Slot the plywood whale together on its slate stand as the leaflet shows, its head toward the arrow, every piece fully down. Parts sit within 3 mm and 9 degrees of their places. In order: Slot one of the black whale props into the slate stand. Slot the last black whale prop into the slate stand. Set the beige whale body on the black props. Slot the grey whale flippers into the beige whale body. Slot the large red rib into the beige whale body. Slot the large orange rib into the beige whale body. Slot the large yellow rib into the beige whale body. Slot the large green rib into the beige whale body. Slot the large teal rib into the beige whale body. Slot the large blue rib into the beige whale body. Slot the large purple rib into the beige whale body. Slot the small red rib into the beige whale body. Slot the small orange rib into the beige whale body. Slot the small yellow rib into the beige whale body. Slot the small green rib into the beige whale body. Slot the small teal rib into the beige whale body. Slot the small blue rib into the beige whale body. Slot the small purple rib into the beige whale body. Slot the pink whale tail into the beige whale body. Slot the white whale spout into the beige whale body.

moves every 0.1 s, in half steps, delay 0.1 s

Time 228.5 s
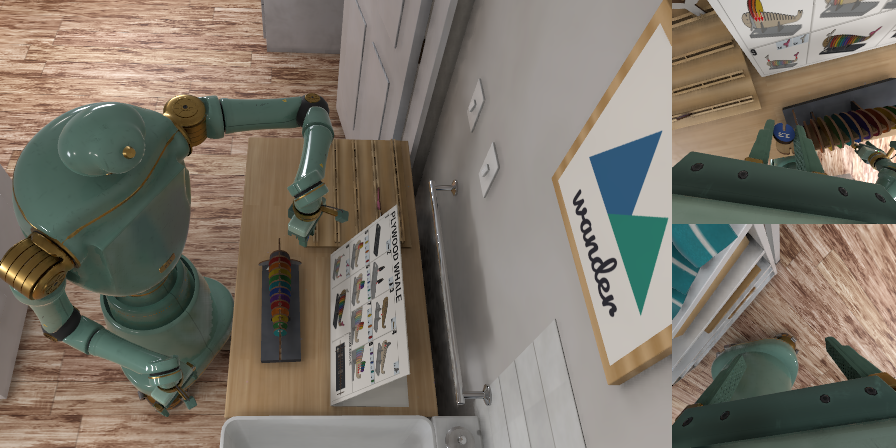C558 R413902356501600500449500414110e345842382 L496811428501600500452500412028e496771499

L473494378498560499500e500516372
L473494378498562499500e489514374
L473496375498562499500e477516373
L475496377497560500500e466516375
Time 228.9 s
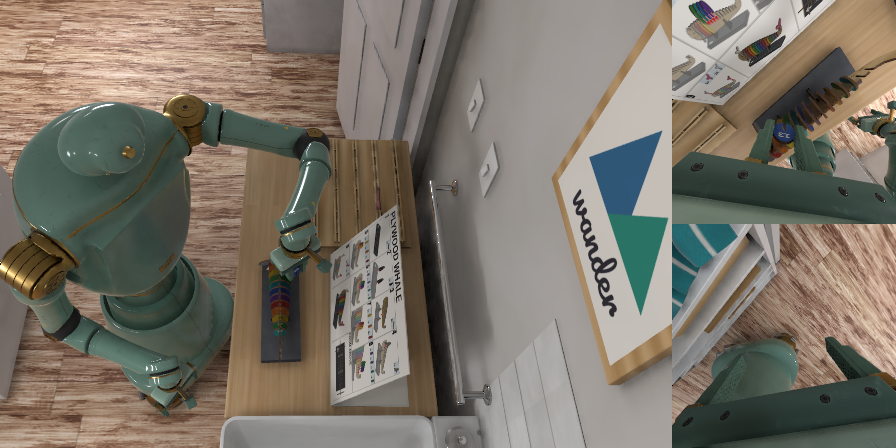C558 R413902356501600500449500414110e345842382 L491810403500600500419500441028e496774472

L473498378496560499500e455518380
L477502388497556498500e447522389
L482520418497542498500
L489538450498526499500
